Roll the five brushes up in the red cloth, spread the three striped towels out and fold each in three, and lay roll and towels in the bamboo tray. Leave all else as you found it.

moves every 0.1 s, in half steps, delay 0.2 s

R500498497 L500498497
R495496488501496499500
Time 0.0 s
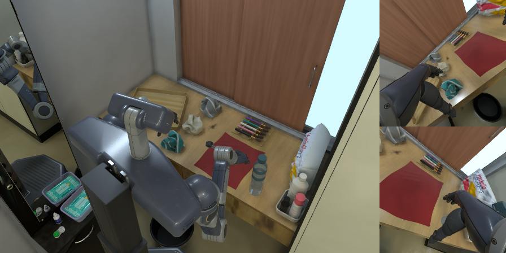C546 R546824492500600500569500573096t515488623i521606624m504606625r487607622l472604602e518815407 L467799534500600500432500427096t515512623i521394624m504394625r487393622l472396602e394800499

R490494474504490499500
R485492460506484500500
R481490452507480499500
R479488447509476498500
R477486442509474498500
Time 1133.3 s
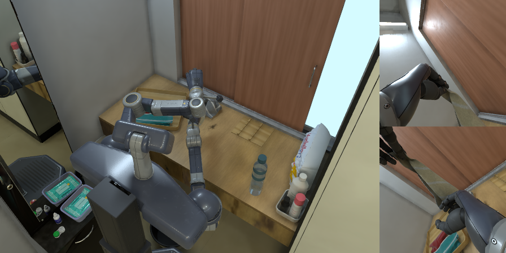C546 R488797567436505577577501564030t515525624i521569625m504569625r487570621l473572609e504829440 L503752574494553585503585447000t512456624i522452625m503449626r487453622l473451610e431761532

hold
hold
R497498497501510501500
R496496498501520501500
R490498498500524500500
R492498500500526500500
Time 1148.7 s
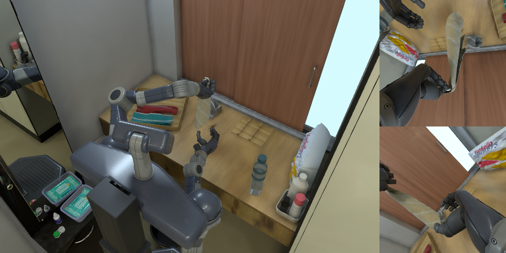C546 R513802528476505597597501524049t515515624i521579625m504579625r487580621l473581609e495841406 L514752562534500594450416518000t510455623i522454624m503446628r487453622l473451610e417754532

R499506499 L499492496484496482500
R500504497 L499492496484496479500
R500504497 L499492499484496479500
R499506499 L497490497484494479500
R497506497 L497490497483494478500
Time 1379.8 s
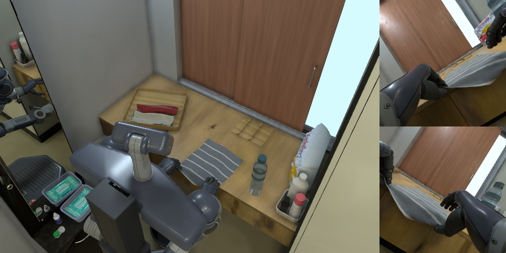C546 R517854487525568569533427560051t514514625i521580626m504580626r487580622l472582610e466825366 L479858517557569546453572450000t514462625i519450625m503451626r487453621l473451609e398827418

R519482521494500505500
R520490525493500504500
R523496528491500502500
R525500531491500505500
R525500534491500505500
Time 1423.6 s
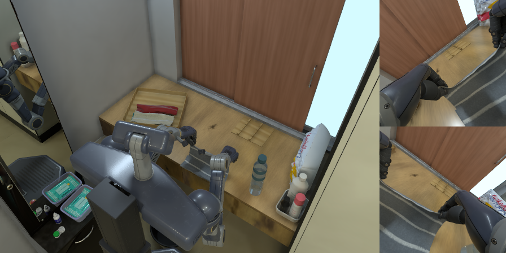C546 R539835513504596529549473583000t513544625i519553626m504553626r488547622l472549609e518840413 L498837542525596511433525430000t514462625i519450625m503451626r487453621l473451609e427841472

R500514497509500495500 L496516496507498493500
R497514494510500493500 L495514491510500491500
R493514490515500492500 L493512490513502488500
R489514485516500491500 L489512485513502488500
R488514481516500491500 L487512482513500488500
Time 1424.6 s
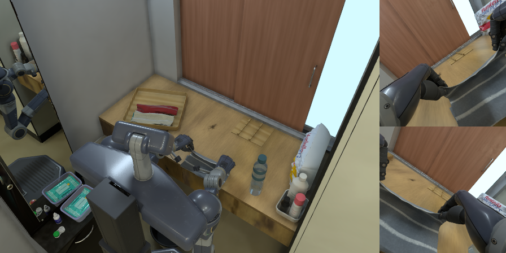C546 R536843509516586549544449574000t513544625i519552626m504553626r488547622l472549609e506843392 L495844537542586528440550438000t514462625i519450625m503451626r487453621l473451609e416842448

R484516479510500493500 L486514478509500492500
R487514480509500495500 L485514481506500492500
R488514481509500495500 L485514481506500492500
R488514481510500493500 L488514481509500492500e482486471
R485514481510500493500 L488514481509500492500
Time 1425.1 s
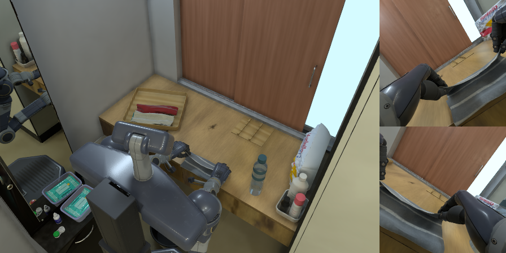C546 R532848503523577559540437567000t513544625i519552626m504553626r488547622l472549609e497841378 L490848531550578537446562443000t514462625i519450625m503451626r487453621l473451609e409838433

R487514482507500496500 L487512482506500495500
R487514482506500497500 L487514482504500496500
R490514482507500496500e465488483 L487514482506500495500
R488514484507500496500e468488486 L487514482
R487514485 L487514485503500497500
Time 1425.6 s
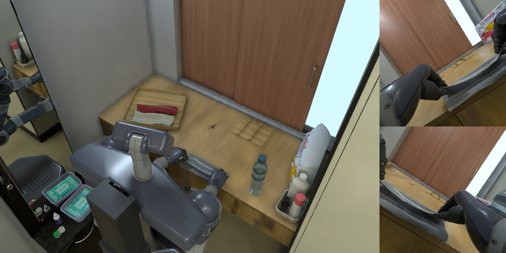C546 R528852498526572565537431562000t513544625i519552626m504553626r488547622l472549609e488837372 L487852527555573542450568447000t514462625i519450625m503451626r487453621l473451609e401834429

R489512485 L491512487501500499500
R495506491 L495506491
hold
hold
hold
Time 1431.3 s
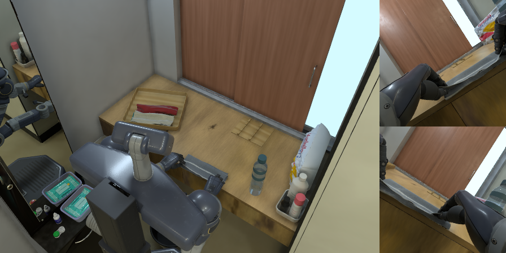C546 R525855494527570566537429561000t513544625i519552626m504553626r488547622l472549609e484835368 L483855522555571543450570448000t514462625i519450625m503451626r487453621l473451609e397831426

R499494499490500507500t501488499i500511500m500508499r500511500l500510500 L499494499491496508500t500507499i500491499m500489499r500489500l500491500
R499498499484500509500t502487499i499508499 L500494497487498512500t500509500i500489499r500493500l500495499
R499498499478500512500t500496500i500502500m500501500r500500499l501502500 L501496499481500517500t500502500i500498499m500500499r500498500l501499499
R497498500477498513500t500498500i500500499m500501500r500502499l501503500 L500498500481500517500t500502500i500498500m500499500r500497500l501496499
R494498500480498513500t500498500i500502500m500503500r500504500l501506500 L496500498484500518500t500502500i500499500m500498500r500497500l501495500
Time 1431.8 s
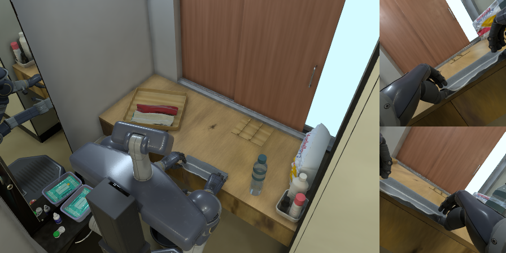C546 R524854493521580556542441569015t515532624i521563625m504561625r487561622l472561609e492837370 L483854521547581535445558440014t515468624i521439625m504438625r487439622l472439609e407833423

R494496497482500510500t500497500i500503500 L497498497487500515500t500504500i500496500m500495500r500495500l500494500
R496496496485500508500r500503500 L497498494488500511500t500502500i500498500m500498500r500498500l500498500
R496498496t500496500i500504500m500504500r500504500l500504500 L497498494t500505500i500495500m500495500r500495500l500496500
R497500494t500498500i500502500m500503500r500502500l500502500 L499500493499500501500t500502500i500498500m500498500r500498500l500498500
R496502493t500494500i500505500m500506500r500505500l500505500 L498500491t500506500i500494500m500494500r500494500l500494500
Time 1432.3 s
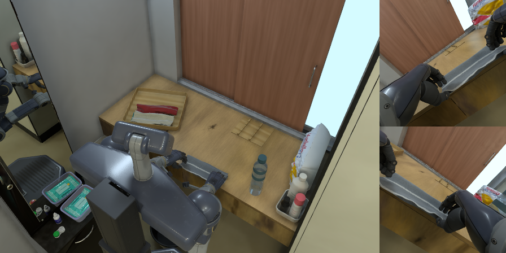C546 R523854492512590542546457578021t515529624i521565625m504564625r487565622l473567609e497840375 L483854520536591523438541433019t515470624i521436625m504436625r487436622l473433609e412835425

R497500494t500497500i500502500m500502500r500502500l500502500 L498500491t500502500i500498500m500498500r500498500l500498500
R497502494507500496500t500495500i500505500m500504500r500505500l500505500 L500502492506500495500t500506500i500495500m500495500r500495500l500495500
R497506494515500492500i500503500r500503500l500503500 L502506493512500489500t500502500i500498500m500498500r500498500l500498500
R497508494516500491500t500496500i500504500m500504500r500504500l500504500 L499508493515500487500t500505500i500496500m500496500r500495500l500495500
R499508496516500491500 L499508493515500487500t500502500i500498500m500498500r500498500l500498500
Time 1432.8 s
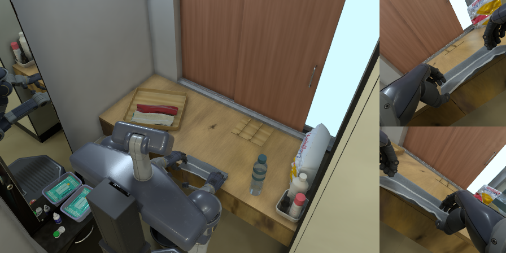C546 R523855491514588545545454576032t515523624i521570625m504570625r487571622l473573610e495838371 L483855518538589526439545434032t515476624i521430625m504430625r487429622l473427609e410833422

R500508497518502490500t500497500i500503500m500503500r500503500l500503500 L500508492515502487500t501504500i500497500m500497500r500497500l500497500
R500508497516500491500 L502508493513500488500t501502500
R503506497516500491500t500498500i500502500m500502500r500502500l500502500 L502508496513500488500t500503500i500497500m500497500r500497500l500497500
R501508499515500492500e446484503 L500508497512500489500m500498500
R494508500509498495500e462490505 L497508500
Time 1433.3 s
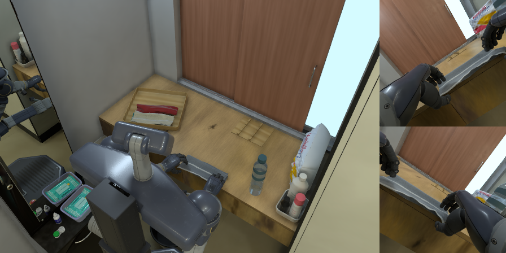C546 R523857491522578558541439568040t515519624i521575625m504575625r487575622l473577610e485835367 L483857517548579537446560442040t515481624i521426625m504426625r487425622l473423609e396830424

Re483496502
L501500499501498499500
hold
hold
R503504500503502497500t500498500i500501500m500501500r500501500l500501500e506502500 L500506497500502497500i500501500r500501500l500501500
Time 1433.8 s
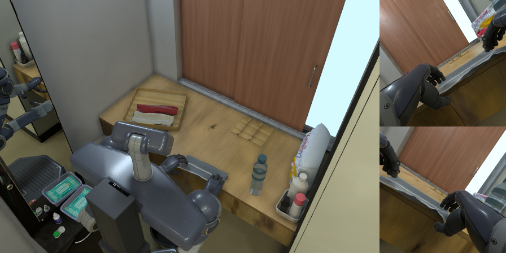C546 R523858491524574562538434564042t515519624i521575625m504575625r487576622l473578610e480833367 L483858517551575541448565444043t515482624i521424625m504424625r487423622l473421609e388829429

R501510501506502497500i500502500m500502500r500502500l500502500e511504498 L501510499502502496500t500499500i500500501
R500512503506500497500e531506493 L501512501504500496500i500501500m500501500
R503510503507500496500t501501500i500500501m500500501r500499500l500499500e546510491 L503510503507498496500t500497500i500503500m500503500r500503500l500503500
R504506504t501507500i500497500m500498500e531508499 L504506502506500495500t501494499m500502499e478494550
R507504505500500500500t500503501i500497500m500497500r500497500 L503506503504500496500t500498500i500503500m500503500r500503500e485496540
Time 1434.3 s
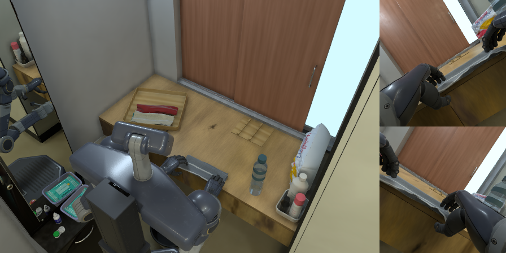C546 R523860492526572565537431562045t515517624i521577625m504577625r487578622l473579610e486835366 L484860518553573542450568446042t515481624i521425625m504425625r487424622l473422609e377827445

R507506505t500504500i500497499r500497500l500497500 L503506503504500496500t500497500m500501500r500503500l499503500
R504506504499500501500t501510498i500494499m500496499r500495500l500495500 L503506503504500496500t500491499i500505499m500503500r500503500l499504500
R501506499501500499500t500501500i500499500m500499500r500495500 L501504501507500493500t500501500i500501500m501500500r500504500l500505500
R497502494509500495500t500506499i500497500m500498500r500495500l500495500 L500502497509500492500t500494499i500504499m500503499r500505500l500505500
R496500493513500494500t499498501i500499501m500498501l500498500 L497500494509500492500t500501501i500501501m500503500r500502500l500501500
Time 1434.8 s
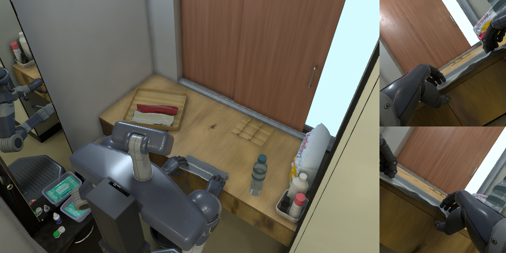C546 R525862493526571565537430561032t516526623i521571625m504573625r487572622l473574610e488836367 L485862519557569546453572449029t515474624i521430625m504428625r487429622l472428609e374826454

R496500493515500492500t500502500i500496500m500496500r500497500l500496500 L496500496509500492500t500498500i500501500m500501500r500502500l500501500
R495500491515500492500t500501501i500496500m500495500 L499500496509500492500t501491498i500504499m500502500r500502500l500502500
R495498491512500492500t500502501i500495500m500495500r500496500l500496500 L499498496507500493500t500497500i500504500m500504500r500503500l500503500
R498500491510500493500t500503500i500496500m500495500 L499498496506500495500
R498498491512500495500t500505499m500498500r500495500l500495500 L497498497506500495500t499501502i500502501m500504501r500505500l500505500
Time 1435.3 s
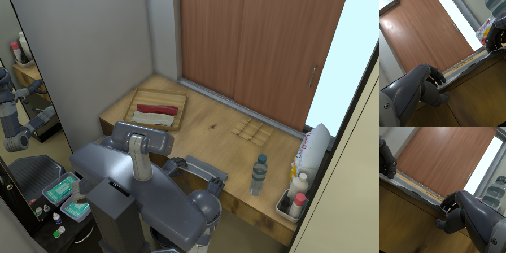C546 R524862492530561573532421553026t515527624i521568625m504569625r487567622l472569610e498836364 L484862519562560551459580456022t516469623i521434624m504431625r487434622l472432609e373825460

R497496494501500499500t501514496i500494498m500496498r500495500l500495500 L499494499500500500500t499499501i500504500m500504500r500505500l500505500
R499492499493502504500t500503500i500496500m500495500r500494500l500494500 L500492500494500508500t500497500i500505500m500505500r500505500l500505500
R500490500491500505500t499500501r500494500l500494500 L500492500493500507500t500495500i500505500m500505500r500505500l500505500
R500492500493498504500t499498502i500499501m500497501r500494500l500494500 L500492500494500505500i500504500m500505500r500505500l500505500
R501494499494500503500t500501501i500496500m500495500r500494500l500494500 L501494501494500505500t500496500i500505500m500505500r500506500l500505500
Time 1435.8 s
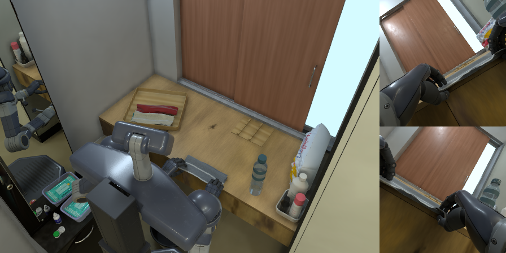C546 R523860491531559574531420551011t516535623i521561625m504562625r487560622l472562610e498835363 L484860519561560551458579456015t515468624i521439625m504438625r487440622l472438609e372825458

R501496499496502504500t500504500i500496500m500495500r500494500l500494500 L501494501494500505500t500496500i500505500m500505500r500506500l500505500
R500498500496500504500t500505500i500495500m500495500r500494499l500494499 Lt500495500i500505500m500505500r500506500l500505500
R500498500t500505500i500496500m500495500r500493499l501494499 L501498499i500505500m500505500r500506500l500505500
Rt500505500i500495500m500494500 Lt500495500i500506500m500506500r500505500l500505500
Rt500506500i500495500m500494500r501495499 Lt500493500i500507499m500506500l500504500
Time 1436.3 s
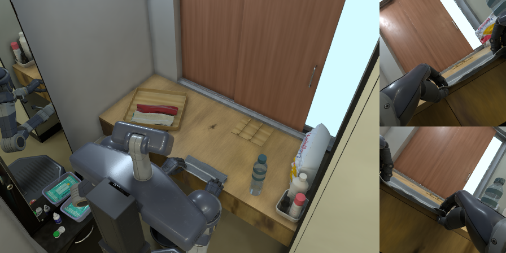C546 R523859491529564571533423555005t515536625i521556625m504556626r487553622l472552609e495835363 L484859519559565548456576452002t515462625i521445626m504445626r487449622l472446609e373825455

Rt499507500i500495500m500493499r501498499l500499500 Lt500492499i500507498m500507499
Rt499508499i500494499m501492499 Lt500488496i499507497m500505497
Rt500508498i499496499m501495498r501497499 Lt501477491i498513495m501508495
Rt501519494i499490497m501491496r501497498 Lt503467486i497517493m501511494
Rt502529489i498486494m501489494r501496498
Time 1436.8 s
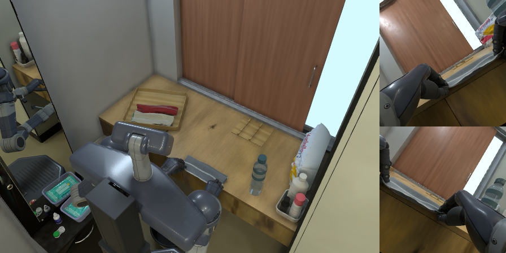C546 R523859491529564571533423555001t516537627i522552626m504553628r487551622l473549609e495835363 L484859519559565548456576452000t515463626i522449626m503448627r487452622l472451609e373825455

Rt503533486i498483493m501487494r501496498 Lt503467486
hold
Rt502531486
Rt501531487m501488494
hold
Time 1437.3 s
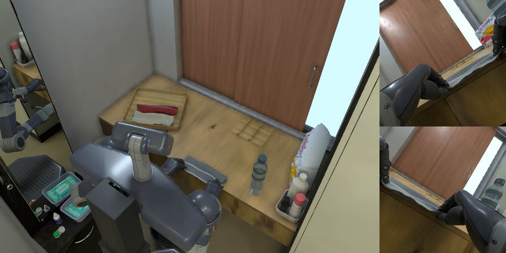C546 R523859491529563571533423555000t517540626i526551626m504552627r488547621l472549609e495835363 L484859519559565548456576452000t515461626i524450626m503448626r487452622l472451609e373825455

Ri493485494
hold
R500500500m501488494 L499496501
R501486501 L501482504e500500494
R504470504i495484493 L505470506e504502486
R507460507 L505462506e510506478
R510458508 L507458510e517510468
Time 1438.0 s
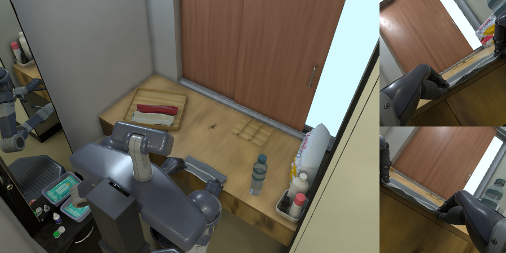C546 R523857491529564571533424555000t517541626i524551626m504551627r488546620l472549609e494835363 L484857519559565548456576452000t514461626i524450625m503449626r487453622l472451609e373825454

R511456509499502501500i498483493 L509456513499500501500e534518451
R511460512497502500500 L511460512497500503500
R511468512 L508468509
R509470510500500500500e459498529 L508470509
R511470509t501532486i493485494e479500522 L509472510500502500500e579518444
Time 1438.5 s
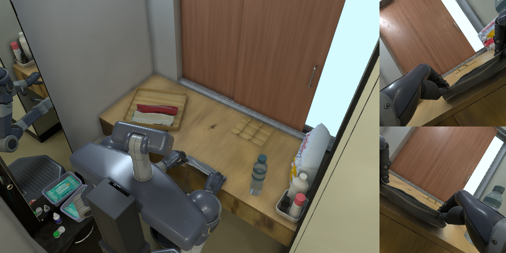C546 R526846495530565570534424556000t517540626i526550626m504549626r488546620l472549609e482834369 L487846522558566547455575451000t514461626i524450625m503449626r487453622l472451609e385830438

R511472509500502500500e514510512 L509470513e574518463
R512470516497502500500e550522511 L512468519500502503500
R516466523i492486494 L517464525
R518470529497500503500 L521468532497500503500
R518476529 L520476534
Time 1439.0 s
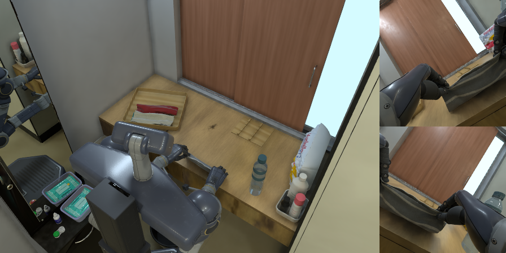C546 R529838498530566569535425556000t518540626i527550626m504548626r488546620l472549609e488838375 L490838527558567546453574452000t514461626i524450625m503449626r487453622l472451609e404836431

R510486518i497482492 L510486520
hold
hold
hold
hold
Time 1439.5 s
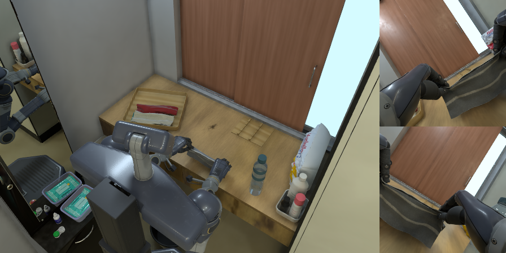C546 R532834504529567568536426557000t516542626i519554627m504548626r488546620l472549609e494840379 L494834532557568545453573450000t514461626i524450625m503449626r487453622l472451609e409838435

hold
R501500499 L497500500
L497500500
hold
hold
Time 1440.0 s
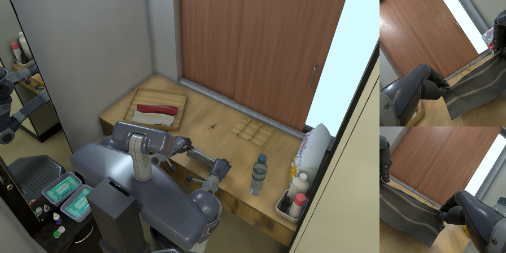C546 R532834504529567568536426557000t516542626i519554627m504548626r488546620l472549609e494840379 L494834532557568546453573451000t514461626i524450625m503449626r487453622l472451609e409839435

hold
hold
hold
hold
hold
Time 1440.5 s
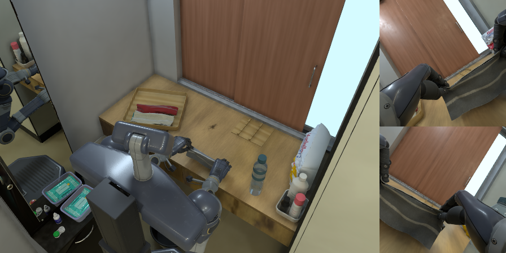C546 R532834504530567568536426557000t516542626i519554627m504548626r488546620l472549609e494840379 L494834532557568545453573451000t514461626i524450625m503449626r487453622l472451609e409839435

hold
hold
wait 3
R513492518497502500500 L512492519499502501500
R525486539 L525486542
R533486551497502500500 L533486557497502503500
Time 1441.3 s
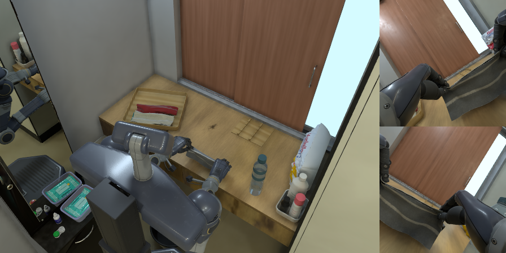C546 R532834504530567568536426557000t516542626i519554627m504548626r488546620l472549609e494840379 L494834532557568546453573451000t514461626i524450625m503449626r487453622l472451609e409839435

R536488554496502501500 L537486558
R535484557497502503500 L538484560498500504500
R537482558497502503500 L538482563498502504500
R539482561496502501500 L539480567497502503500
R541482563496502501500 L540482569497500503500
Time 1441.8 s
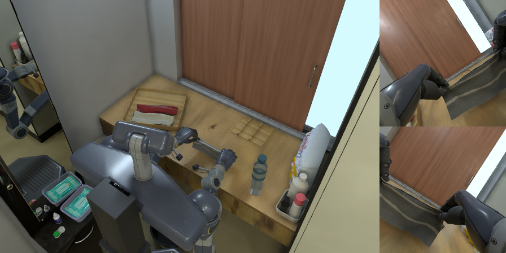C546 R542830519530570565538429559000t516542626i519554627m504548626r488546620l473549609e513842399 L504830548556571542450570449000t514461626i524450625m503449626r487453622l472451609e421843459

R541482563496502501500 L542482570498500504500
R541482563496502501500 L542480570498502504500
R541482563497504500500 L541480566
R539482561499504501500 L539482564499502501500
R537482556497502503500 L538482563497502503500
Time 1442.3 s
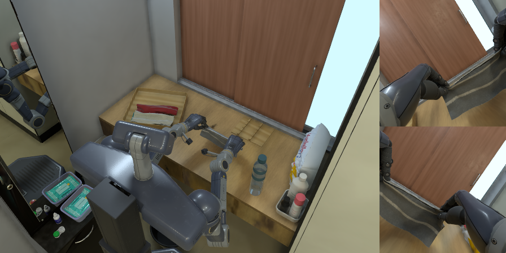C546 R553826537530573561541432561000t516542626i519554627m504548626r488546620l473549609e527836418 L516826567555574539447567448000t514461626i524450625m503448626r487453622l472451609e432839481

R536484554496502501500 L535482560
R534486550 L533484554500500503500
R530486545499502501500 L530486551500500503500
R526486541499502501500 L527486545499500501500
R524486535 L522486539499500501500
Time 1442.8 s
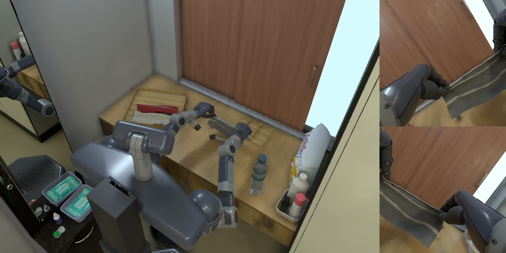C546 R562823551530575559543434562000t516542626i519555627m504548626r488546620l473549609e533828430 L525823582554576537445565448000t514461626i524450625m503448626r487453622l472451609e439831494

R516492521 L513490523
hold
hold
R500496494
hold
